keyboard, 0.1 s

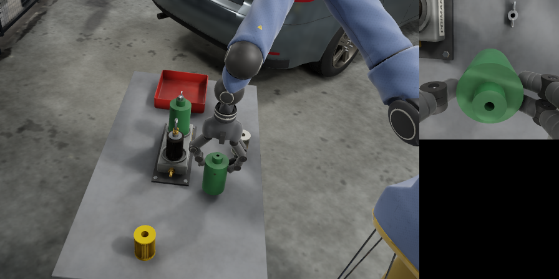R 104 805 831, -1 100 1, 100 1 -4, 64, tips 0 -44 171, 15 42 172, -15 42 172. Base. Camera 928, 7 65 76, 99 -10 0

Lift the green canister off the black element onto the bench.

> d2 f6 s1 x15
